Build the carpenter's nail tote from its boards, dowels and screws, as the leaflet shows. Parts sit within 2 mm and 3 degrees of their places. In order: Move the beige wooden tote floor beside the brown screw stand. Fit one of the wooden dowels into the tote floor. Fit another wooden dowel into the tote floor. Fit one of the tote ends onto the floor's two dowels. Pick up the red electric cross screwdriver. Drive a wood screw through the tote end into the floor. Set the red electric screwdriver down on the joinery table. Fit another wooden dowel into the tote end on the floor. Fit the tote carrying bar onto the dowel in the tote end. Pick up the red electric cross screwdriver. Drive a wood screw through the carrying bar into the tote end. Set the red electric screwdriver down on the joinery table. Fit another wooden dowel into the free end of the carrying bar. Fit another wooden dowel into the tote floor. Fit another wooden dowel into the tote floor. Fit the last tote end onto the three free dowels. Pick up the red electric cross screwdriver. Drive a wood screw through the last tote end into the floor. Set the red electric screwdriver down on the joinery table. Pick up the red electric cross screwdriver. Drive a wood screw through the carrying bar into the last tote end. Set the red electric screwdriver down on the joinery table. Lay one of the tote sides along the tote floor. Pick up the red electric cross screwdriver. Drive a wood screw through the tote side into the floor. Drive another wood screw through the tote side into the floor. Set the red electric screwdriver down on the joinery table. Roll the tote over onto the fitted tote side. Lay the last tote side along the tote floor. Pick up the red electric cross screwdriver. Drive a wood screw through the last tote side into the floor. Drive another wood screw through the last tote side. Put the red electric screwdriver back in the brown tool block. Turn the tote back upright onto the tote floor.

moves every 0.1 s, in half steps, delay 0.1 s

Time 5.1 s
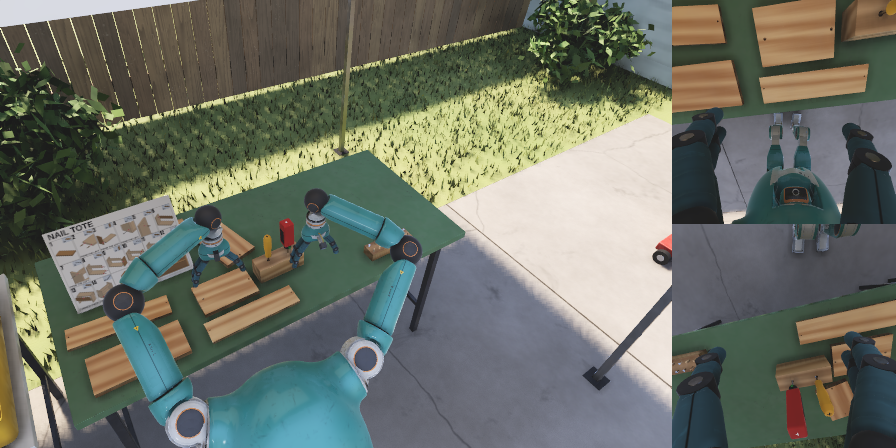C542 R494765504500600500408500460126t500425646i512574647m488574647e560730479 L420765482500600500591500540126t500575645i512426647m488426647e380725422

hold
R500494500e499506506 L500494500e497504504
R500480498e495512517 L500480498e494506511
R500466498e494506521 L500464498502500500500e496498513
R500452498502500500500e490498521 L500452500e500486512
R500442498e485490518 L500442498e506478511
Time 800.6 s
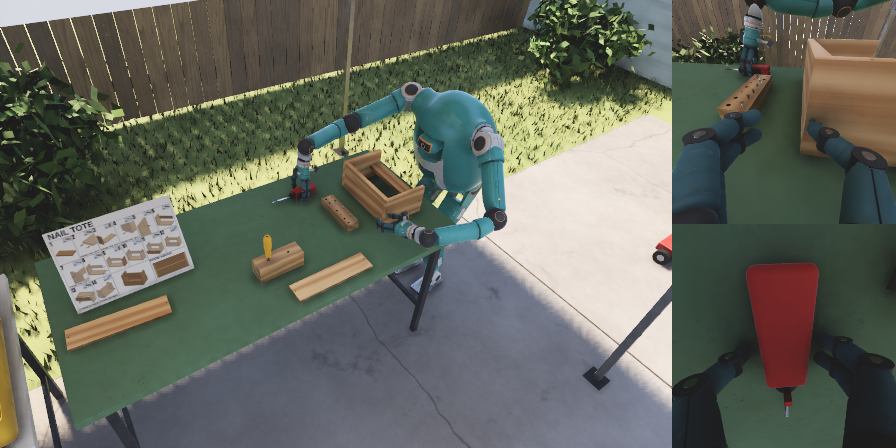C542 R472828660488598483557492418072t500453646i512542647m488541647e528772726 L566816607436526573576504565050t500534645i512467646m488467646e673794590

Rt500494500
Rt500496500
Rt500497500
Rt500498500
hold
Rt500499501
Rt500499501
R501506506t500500501
R501492506t500500501
R501472504t500501500
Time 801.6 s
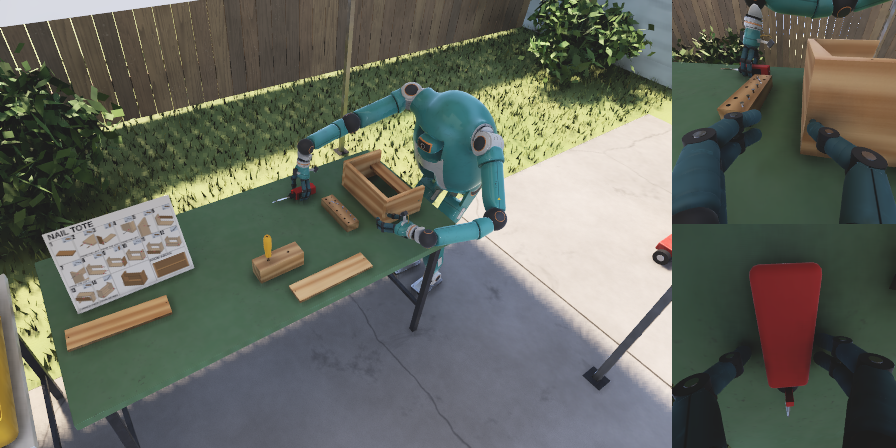C542 R471828661488598483557493418070t500454646i512541647m488541647e528772727 L565816607436526573576504565050t500534645i512467646m488467646e673794590

R500452502t500503500
R500442500t500503499
R500442500
R500448500
R500460500t500501500
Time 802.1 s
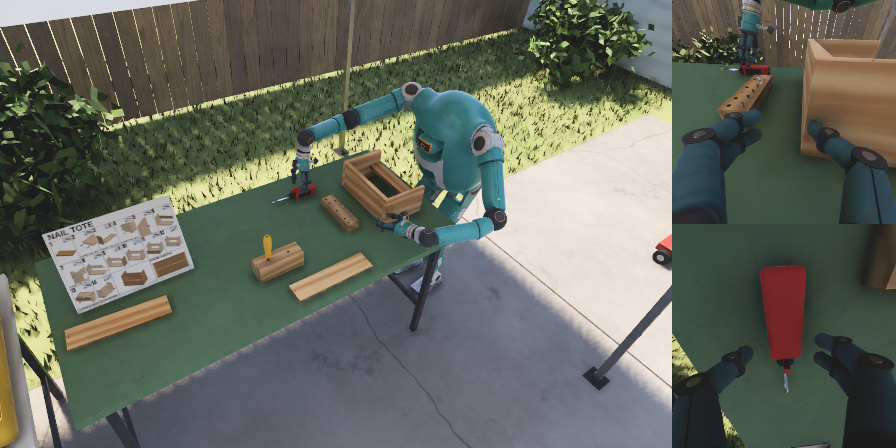C542 R471814661489598482557492418067t500457646i512541647m488541647e526766728 L565816607436526573576504565050t500534645i512467646m488467646e673794590

R500476500
R500490500
hold
hold
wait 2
Re495488507
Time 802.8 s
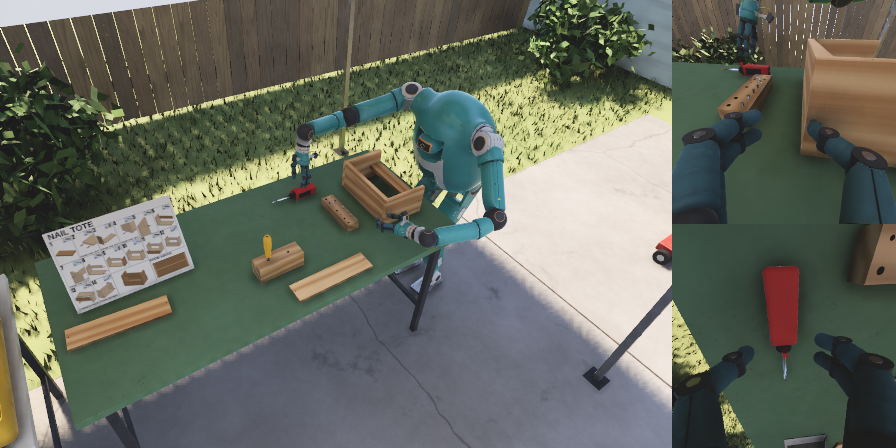C542 R471810661489598482557492418066t500458646i512541647m488541647e526765728 L565816607436526573576504565050t500534645i512467646m488467646e673794590

R500500500e492478513
Re490474512
Re492474511
Re494472509
Re495472507
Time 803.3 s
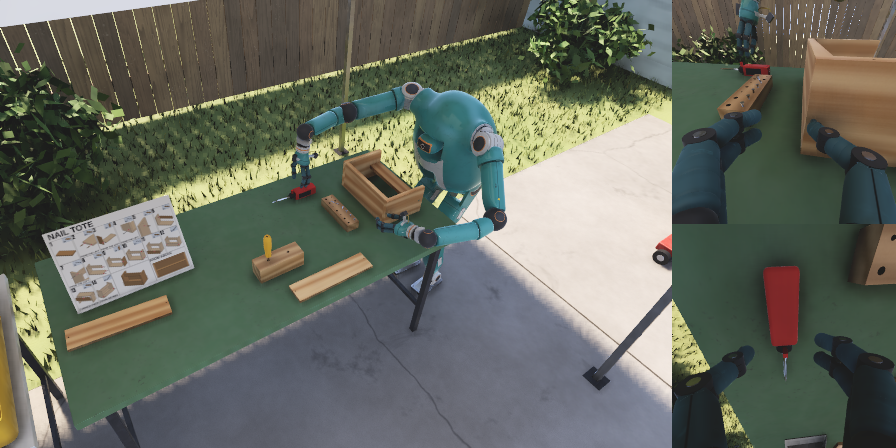C542 R472810661489598483557492418066t500458646i512541647m488541647e523758731 L565816607436526573576504565050t500534645i512467646m488467646e673794589

Re495472505
Re497474506
R498498498498500500500e497470504
Re500472502
R500500502
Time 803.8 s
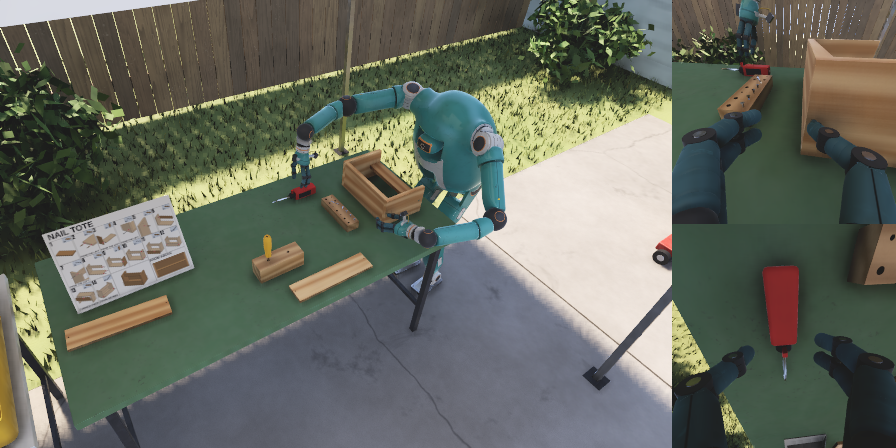C542 R471810661489598482557491418066t500458646i512541647m488541647e522751732 L565816607436526573576504565050t500534645i512467646m488467646e673794589

hold
hold
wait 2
Rt500497501i500502501m500502501
Rt500488503i500511502m500511502
Rt500477502i500522501m500522501
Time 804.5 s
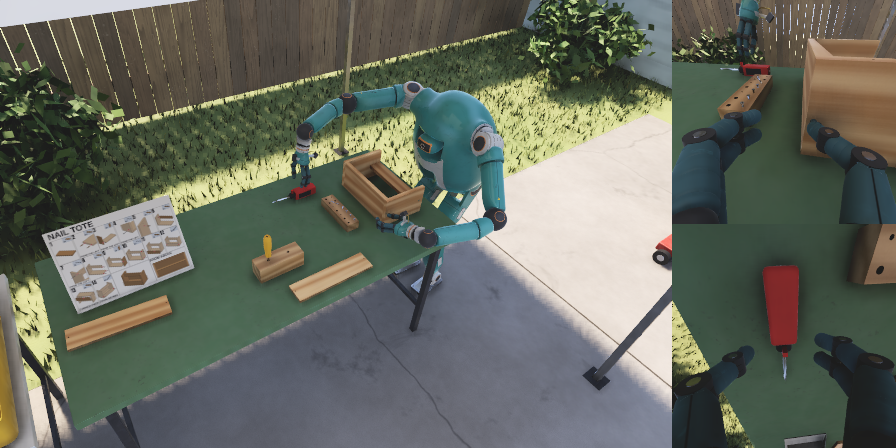C542 R472810661490598482557491418069t500456646i512543647m488543647e522750732 L565816607436526573576504565050t500534645i512467646m488467646e673794590

Rt500474500i500527500m500524500
Ri500522498m500522498
Rt500488497
hold
hold
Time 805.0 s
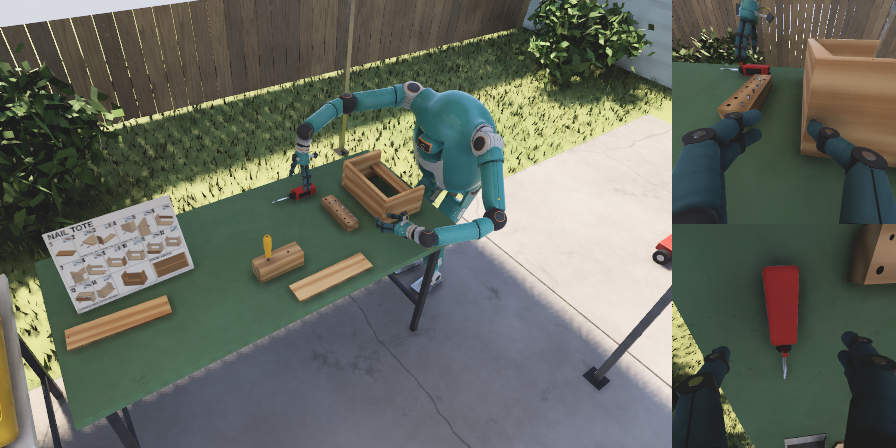C542 R472810661490598482557491418126t500427646i512573647m488573647e522750732 L565816607436526573576504565050t500534645i512467646m488467646e673794590

R505498497500514498500t500501500i500499500m500499500
R511498494499530496500t500512500i500491500m500491500
R514496490497536493500i500489500m500489500
R514498492497538491500t500511499i500490499m500490499e501490494
R514498490499538492500t500507499i500490499m500491499
